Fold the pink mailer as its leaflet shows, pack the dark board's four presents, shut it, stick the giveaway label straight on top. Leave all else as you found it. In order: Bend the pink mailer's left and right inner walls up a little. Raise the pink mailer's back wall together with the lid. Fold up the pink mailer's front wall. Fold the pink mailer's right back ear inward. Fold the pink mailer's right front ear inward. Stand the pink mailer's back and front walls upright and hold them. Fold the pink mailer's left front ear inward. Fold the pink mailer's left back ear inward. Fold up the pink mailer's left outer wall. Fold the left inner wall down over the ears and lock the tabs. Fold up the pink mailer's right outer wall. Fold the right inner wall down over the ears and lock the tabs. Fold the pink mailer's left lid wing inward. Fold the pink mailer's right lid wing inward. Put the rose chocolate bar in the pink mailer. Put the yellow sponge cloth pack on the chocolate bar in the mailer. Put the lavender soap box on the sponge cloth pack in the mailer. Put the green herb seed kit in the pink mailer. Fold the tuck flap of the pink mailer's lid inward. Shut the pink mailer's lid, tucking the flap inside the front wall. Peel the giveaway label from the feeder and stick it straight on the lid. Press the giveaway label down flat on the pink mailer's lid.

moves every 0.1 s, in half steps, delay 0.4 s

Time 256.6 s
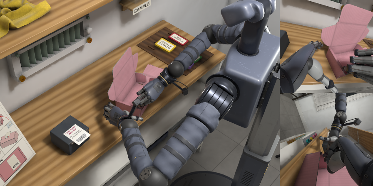C545 R517832565433574498469469410000t521544581i517548624m506544574r490540566l478539560e602799654 L503838561534562570590500456096t515532610i521374610m504374612r487373608l470378587e530797442

Ri502490496
L500500500t500499501i500502502m500502502r500503502l501503503
Ri501492496 L502500502500498500500t500492506i500511508m500510508r500512508l502510510
Ri501490496 L501500504500494500500t500489508i500510508m500509507r500509507l501507507
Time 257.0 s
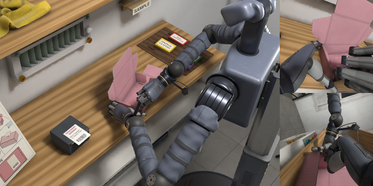C545 R517832565433574497469469410000t521544581i517548625m506544574r490540566l478539560e602799653 L506843570533561572591500458096t515532610i521374610m504374612r487373608l470378587e532805447

Ri502490496 L503500507500494500500t500495503i500501500m500500499r500504503l500503503
Ri502490495 L503502507500494500500t500494502i500501499m500498497
Ri501492496 L503502507t501489504i500505501m500500498r500499500l500499499
Lt501487506i500506503
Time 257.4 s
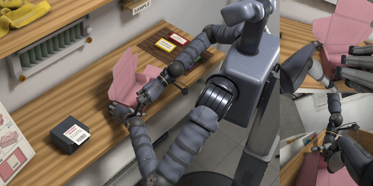C545 R517832565433574497469469410000t521544581i518546624m506544574r490540566l478539560e602799653 L506843569532561572591500459096t515531612i521377613m504377614r487377611l471381591e533806447

Ri500498499 Lt501487505i500507503m500504502r500503502l500501501
Lt501489504i500507504m500504503l500502501
Li500507503r500503502l500502501
Ri500498499 Lt500490503i500506503m500503502r500502501l500502501
